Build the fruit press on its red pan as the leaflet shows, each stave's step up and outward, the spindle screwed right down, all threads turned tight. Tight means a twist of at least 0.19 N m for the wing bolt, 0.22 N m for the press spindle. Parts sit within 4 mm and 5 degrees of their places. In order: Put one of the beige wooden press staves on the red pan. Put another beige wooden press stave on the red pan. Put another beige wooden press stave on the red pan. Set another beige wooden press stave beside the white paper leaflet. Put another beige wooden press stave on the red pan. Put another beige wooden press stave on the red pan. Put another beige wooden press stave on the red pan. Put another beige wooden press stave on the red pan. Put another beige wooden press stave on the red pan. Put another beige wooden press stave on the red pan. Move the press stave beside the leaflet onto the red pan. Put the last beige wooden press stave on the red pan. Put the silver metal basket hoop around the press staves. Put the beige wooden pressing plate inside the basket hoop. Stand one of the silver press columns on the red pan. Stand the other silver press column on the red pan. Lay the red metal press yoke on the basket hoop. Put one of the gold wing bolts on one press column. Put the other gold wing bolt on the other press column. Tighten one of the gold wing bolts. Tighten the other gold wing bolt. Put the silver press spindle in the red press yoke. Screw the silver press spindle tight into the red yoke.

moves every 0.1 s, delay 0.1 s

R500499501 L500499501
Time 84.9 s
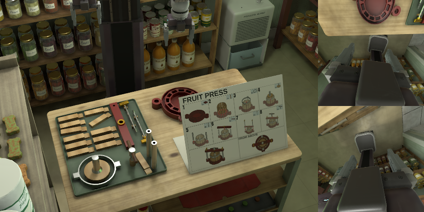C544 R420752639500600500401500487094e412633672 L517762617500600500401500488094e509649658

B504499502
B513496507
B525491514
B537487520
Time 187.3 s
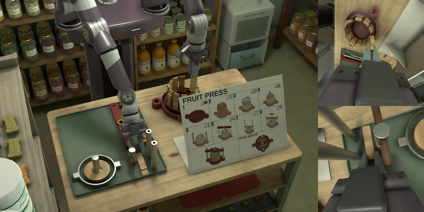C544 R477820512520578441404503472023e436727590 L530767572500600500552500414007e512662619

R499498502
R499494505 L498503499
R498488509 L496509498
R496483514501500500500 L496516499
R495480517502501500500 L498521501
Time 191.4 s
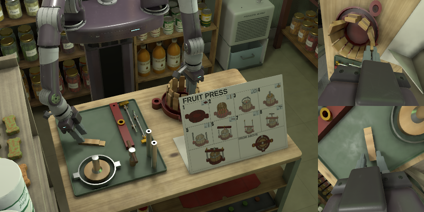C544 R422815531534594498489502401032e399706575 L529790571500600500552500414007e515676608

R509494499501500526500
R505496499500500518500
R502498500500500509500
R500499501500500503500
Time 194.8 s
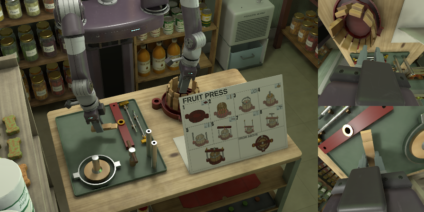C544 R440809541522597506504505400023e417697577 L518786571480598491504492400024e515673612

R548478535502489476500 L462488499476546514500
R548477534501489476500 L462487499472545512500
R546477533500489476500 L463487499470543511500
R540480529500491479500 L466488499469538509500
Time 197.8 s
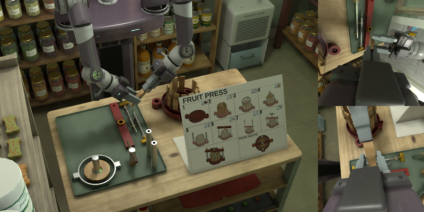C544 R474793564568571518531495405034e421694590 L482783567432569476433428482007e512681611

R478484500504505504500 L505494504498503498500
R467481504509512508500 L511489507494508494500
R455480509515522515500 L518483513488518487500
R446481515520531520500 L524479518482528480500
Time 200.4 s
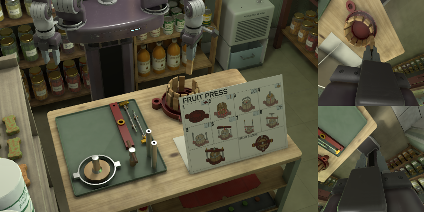C544 R390762584501600500403500523034e400650627 L529766597500600501549499587007e508658638

hold
hold
L500508501
L501518501
L501526500
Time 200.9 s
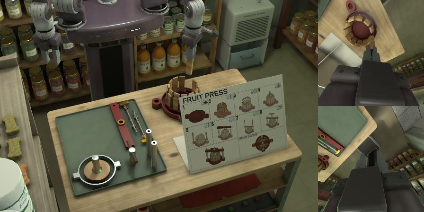C544 R390762584501600500403501523034e400650627 L529768597500600501549499587007e508658637

L501532500499499499500
L501534501
L502533501
L501527501
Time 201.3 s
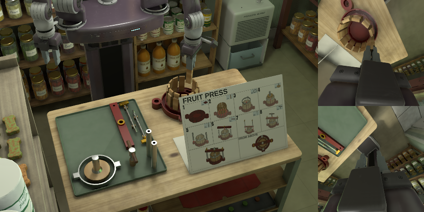C544 R390762584501600500403501523034e400650627 L529781597500600501548499588007e512665630

L501520501
L500511501
hold
hold
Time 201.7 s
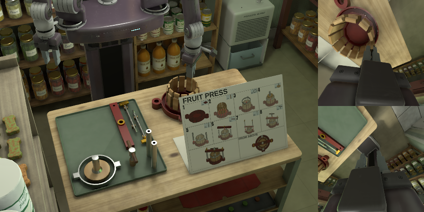C544 R390762584501600500403500523034e400650627 L530790597500600500548500588007e515671625

hold
L500499501
hold
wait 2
L499503501500500499500
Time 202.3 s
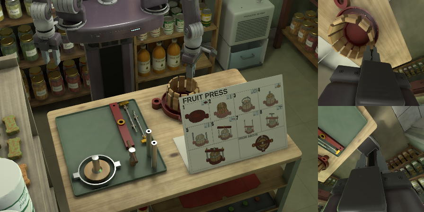C544 R390762584501600500403500523034e400650627 L530790597501600500548500588007e515671625

L498507501
L499510501
L500512501
L500513501
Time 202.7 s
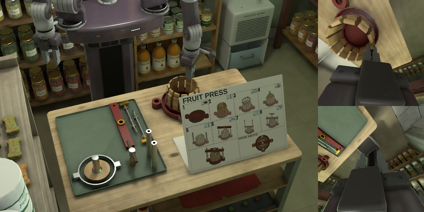C544 R390762584501600500403501523034e400650627 L530793597501600500548499588007e515673624

L500511501
L500506501
L499502501500500499513
hold
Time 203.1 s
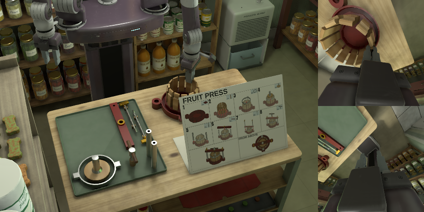C544 R390762584501600500403501523034e400650627 L530797597501600500548499588007e517676621

L500502501500500500500
hold
R501499500500500500503
R505501498499503500500 L500493500
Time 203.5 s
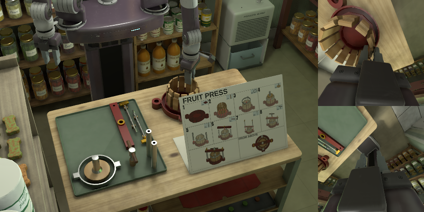C544 R390762584501600500403500523034e400650627 L530798597502600500548499588020e516677621

R512505494499506500500 L500487500499500500516
R523509488498510500500 L498481499499499500500
R533512481497515499500 L496479497500498500500
R542515476496519498500 L492484491499494500500
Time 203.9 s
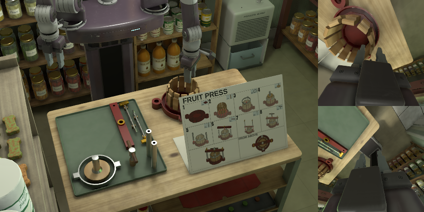C544 R395764581500600499405500531037e401651624 L529793597502600499548500588036e515673624

R548518472496522498500 L486492485498490501500
R551519470495523497500 L478497476496486501500
R552520470495523496500 L471499468495481501500
R552520471495523496500 L466499462494477501500
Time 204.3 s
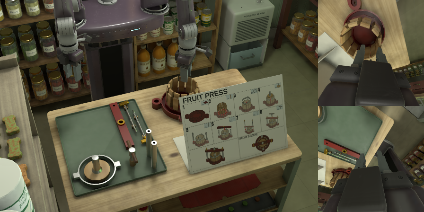C544 R415772569500600493419504558037e408656611 L523789590502600497535503594036e510671623

R552519471495523495500 L462499459493475502500
R552519471495523495500 L461499458492474503500
R551519472495522495500 L462499460493475504500
R546517475496520495500 L467499464494478504500
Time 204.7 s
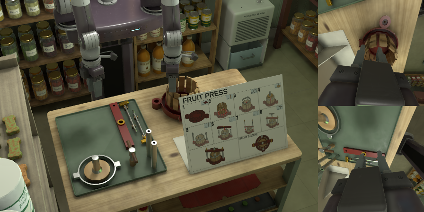C544 R437781556501599487443511581037e420665600 L508789573502599488500512599036e501673617

R539514479496517495500 L472499470494482504500
R529509485497512496500 L480499479495487503500
R518505491498508497500 L487498487497491502500
R509502496
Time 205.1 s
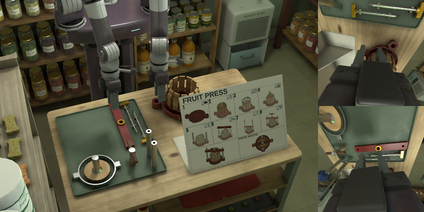C544 R453788547502598482465517592037e430675594 L496789561502598482473518594036e494676613

R503500499499501499500 L498499499
L499500501
hold
B500499500
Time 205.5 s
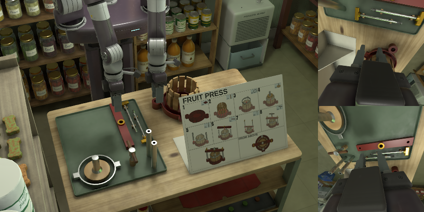C544 R455788546503598481469519593037e431676593 L494788559501598481469519593036e493677612

B500493500
B500481501
B500467501
B500454502
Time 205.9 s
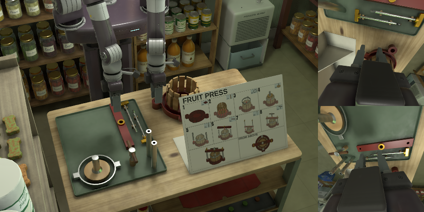C544 R454788545502598481469519593037e428676592 L493789558501598480469519593036e490677611

B501445502
B501439502
L500499500 B500437502
B500439502
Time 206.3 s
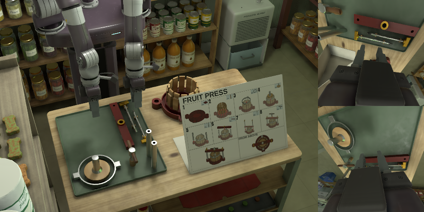C544 R431788537503598481468519593037e407676585 L470789551502598481469519593036e469677604

B500444502
B500452501
B500462501
B501475501
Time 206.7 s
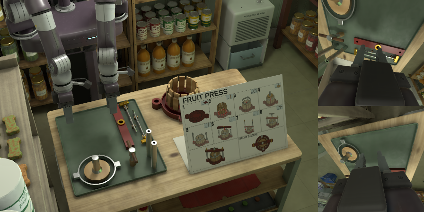C544 R409788530503598481468519593037e385676577 L448788544502598481468519593036e446677597

B500489501
hold
hold
hold
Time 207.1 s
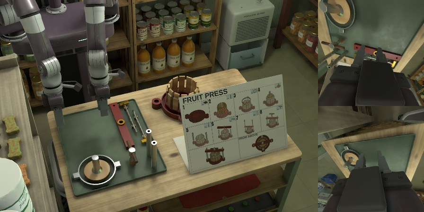C544 R403789528503598481468519593037e379676575 L442789541502598481468519593036e441677595

hold
hold
hold
hold
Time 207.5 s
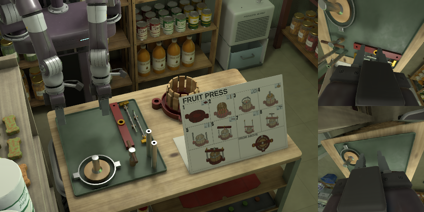C544 R404788528503598481468519593037e379676575 L443789542502598481468519593036e440677595

hold
R503502496 L503502496
R504506489 L504506489
R508512478 L507511478
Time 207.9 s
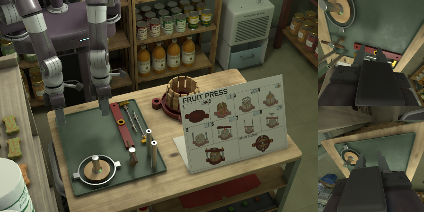C544 R404789527503598481468519593037e379676574 L443789541502598480468519593036e441677594

R512517469 L511516469
R515522461 L515521460
R518525455 L517524454
R519526452 L518525452
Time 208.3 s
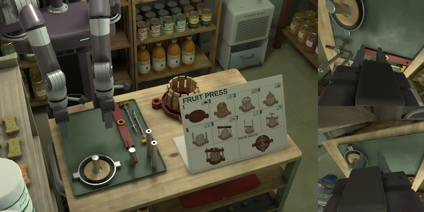C544 R409796515503598482468518593037e383687566 L447796528502598481468518593036e443688586

R519526453 L517525453
R517523458 L515522458
R514519465 L513518465
R509512476 L509512476
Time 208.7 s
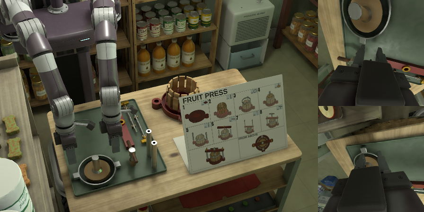C544 R416808495502598482468518593037e387709555 L454806508501598482468518593036e447710575

R506507486 L506507486
R503502494 L503503494
hold
L499499501
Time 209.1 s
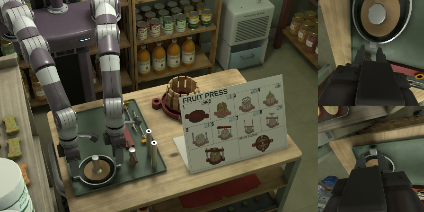C544 R419812487503598482468518593037e387722552 L457811500502598481468518593036e449723573

hold
hold
hold
hold
hold
